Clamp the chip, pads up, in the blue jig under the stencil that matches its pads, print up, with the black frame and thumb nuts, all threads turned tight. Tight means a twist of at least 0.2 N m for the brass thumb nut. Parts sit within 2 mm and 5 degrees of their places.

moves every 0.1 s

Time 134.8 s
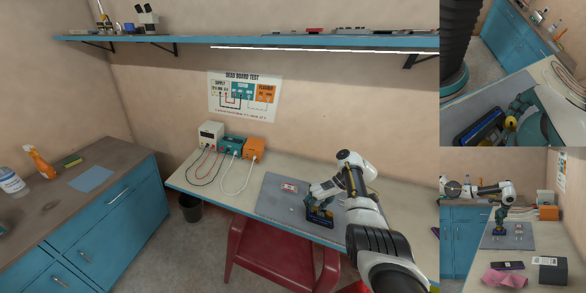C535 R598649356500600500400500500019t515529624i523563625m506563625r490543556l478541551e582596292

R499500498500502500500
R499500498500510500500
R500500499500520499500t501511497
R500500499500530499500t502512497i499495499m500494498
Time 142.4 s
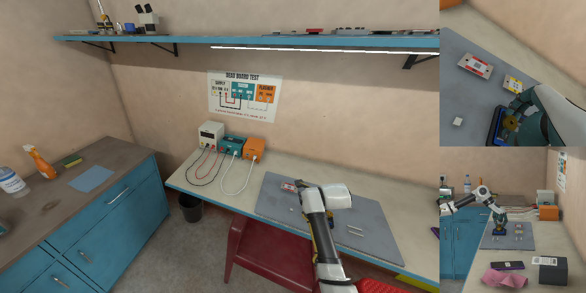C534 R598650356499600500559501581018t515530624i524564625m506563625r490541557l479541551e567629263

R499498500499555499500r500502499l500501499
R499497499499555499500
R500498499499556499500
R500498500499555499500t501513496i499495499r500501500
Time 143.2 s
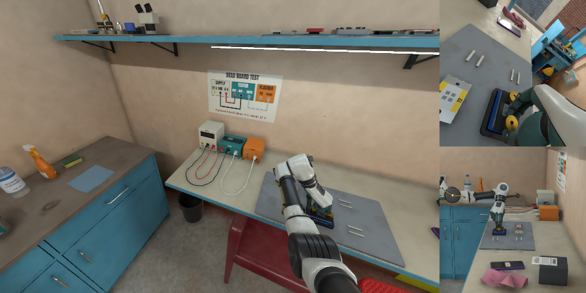C535 R598650356500600500576500435018t514530624i523563625m506563625r490543556l478542551e553608294

R500497498500532500500
R499497498500516500500
hold
hold
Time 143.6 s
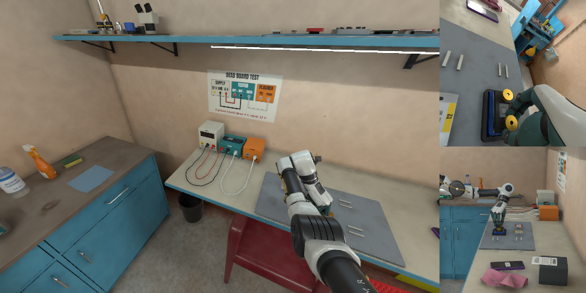C535 R598650356500600500560500420018t514530624i523563625m506563626r490543556l478542551e555599301

R499497498500497500500t502511497i500497499m500494497
R499497498500491500500t501504499i500499500m500498499
R499498499500478500500t500499500i500501500m500501500
R499498499500465500500t499497500i500503500m500503500
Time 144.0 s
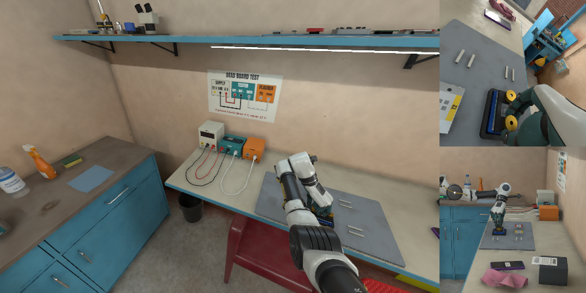C535 R598650356500600500572500431020t515528624i524564625m506564626r490543556l478542551e554604297

R499498499500455500500t499497500i500504500m500504500
R499498499501449500500
R499499499501446500500i500501500m500503500r500499501l500499501
R499498499500446499500r500498504
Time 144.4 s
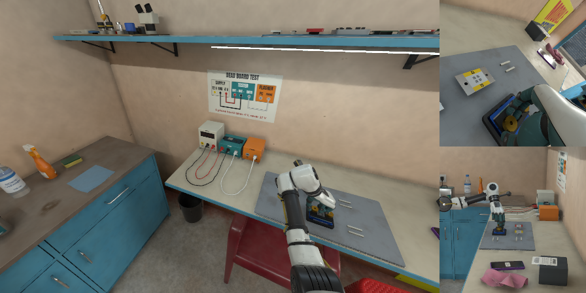C535 R598650356499600500600501496027t515526624i524568625m506568626r490543556l478541551e553621282

R499498499500446499500m500501500l500499504
R499499499500446500500i500501500r500499507l501499503
R499499499500446500500l501499506
R498498499501445500500t501500500r500500504
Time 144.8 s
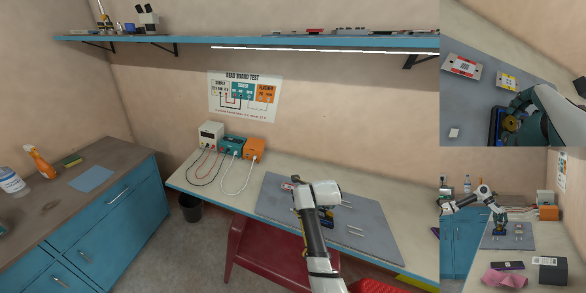C534 R598650356500600499573500568028t514526624i524568625m506569626r490540563l479540555e562629266

R498498499501445501500r500500502l500499504
R499498499500445501500r500500502l500500502
R499498499500445501500
R499498499500447501500
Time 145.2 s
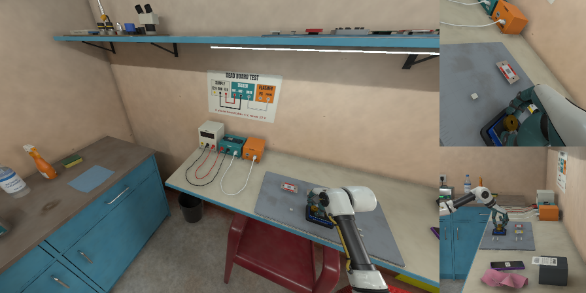C534 R597650356501600500500500600028t515526624i524568625m506569626r490541566l479539559e582625258

R499498500500449502500
R499498500500450502500
R500497500500450501500
R500497499500449501500
